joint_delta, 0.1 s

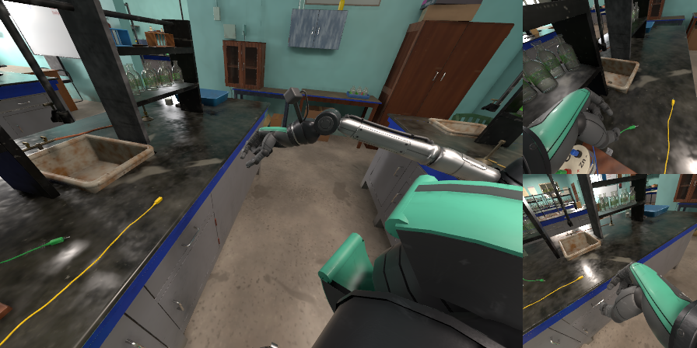R joints 106 108 -95 129 99 -41 49, 429 -307 225, 20 68 -71, 96 -28 1, 16, tips 15 25 124, 15 69 126, 7 44 74, -10 40 66, -21 39 59. L joints 72 35 -23 63 69 -86 9, 643 265 256, -8 -46 -88, -98 17 0, 16, tips 15 -25 124, 15 -69 126, 6 -44 74, -10 -40 66, -22 -39 60. Torso joints 288. Base. Head -41 33. Camera 102 -60 478, 59 -55 -59, -65 -76 5

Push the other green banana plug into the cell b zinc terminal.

R500501501502499499501499t500500500i500500500m500500500r500500501l501500499 L498501501503501500501500t500501500i501501500m500500500r500500500l500500499 B499495472 E500500
